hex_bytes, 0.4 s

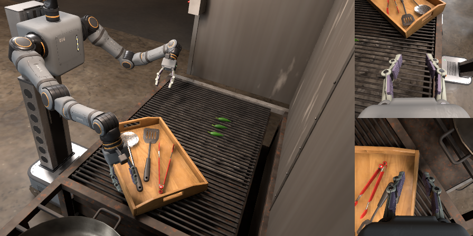R -95 773 635, 33 90 -27, -85 15 -51, 46. L 8 734 1285, -18 65 -74, -97 0 24, 60. Camera 869, 7 59 80, 99 -11 0

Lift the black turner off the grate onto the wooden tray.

67987751A7896A77FE6EC8018008018008008006E0
